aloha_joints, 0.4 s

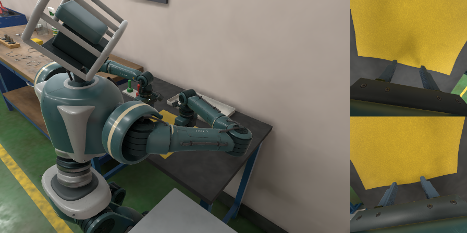R joints 77 42 -85 115 80 -91 162, 396 -145 38, 0 -1 -100, 100 0 0, 60. L joints 83 37 -92 113 -97 87 -13, 393 111 36, -1 0 -100, -100 1 1, 60. Torso joints 371. Base. Camera -273 -616 710, 64 51 -57, 65 -76 4
[1.450, 0.637, -1.606, 1.980, -1.696, 1.518, -0.227, 0.55, 1.352, 0.738, -1.483, 2.010, 1.400, -1.596, 2.832, 0.55, 0.371, 0.000, 0.000, 0.000]

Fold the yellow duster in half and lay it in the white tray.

[1.431, 0.627, -1.618, 1.963, -1.719, 1.500, -0.245, 0.55, 1.327, 0.743, -1.495, 2.011, 1.371, -1.576, 2.842, 0.55, 0.371, 0.000, 0.000, -0.001]
